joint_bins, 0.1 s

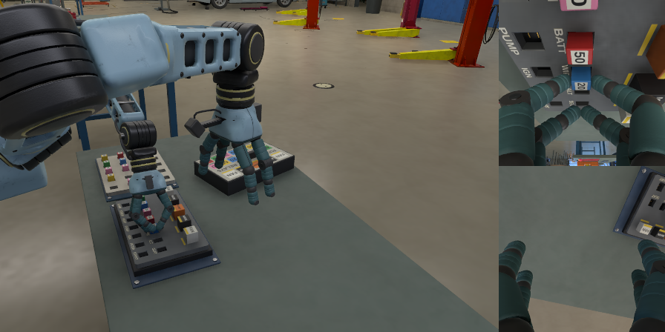R joints 26 121 -18 123 -61 84 110, 332 -397 274, 0 0 -100, 0 100 0, 112, tips 19 -66 131, 19 66 131, -19 66 131, -19 -66 131. L joints 91 5 -116 101 -86 38 73, 309 -136 42, -15 -43 -89, 95 -32 0, 18, tips 19 16 130, 19 -18 131, -19 -8 127, -19 7 127. Torso joints 711. Base. Camera -57 -840 599, 61 64 -46, 73 -68 2

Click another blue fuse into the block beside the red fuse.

128 128 128 128 128 128 128 255 128 128 128 128 128 128 128 128 128 128 128 128 130 130 132 129 134 133 120 52 128 128 128 128 128 128 128 128 128 128 128 128 128 128 128 128
